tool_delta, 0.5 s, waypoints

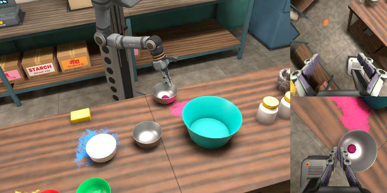R 61 848 1037, 30 91 -29, -48 -12 -87, 6. L 322 442 1545, 41 91 -8, -42 11 -90, 106. Camera 913, -5 67 74, 100 8 0

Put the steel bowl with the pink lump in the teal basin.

R525509453500500500495 L500500500500500500500
